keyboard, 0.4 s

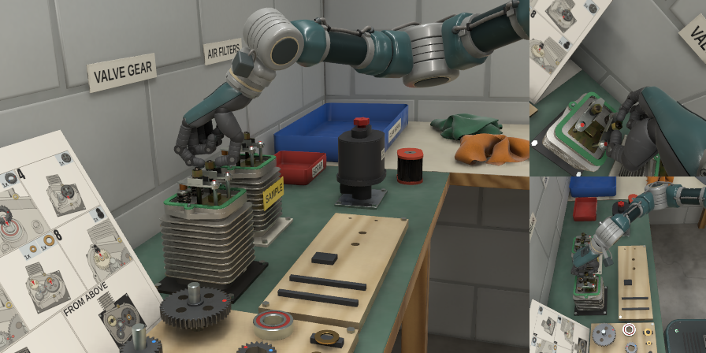R -96 246 910, 0 100 -1, -97 0 24, 7, tips 18 32 106, 19 62 108, 7 45 71, -10 41 64, -21 40 58. Base. Camera 1240, -1 28 96, 100 5 0

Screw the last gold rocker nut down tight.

> x7 thumb -6 6 0 index 5 -7 0
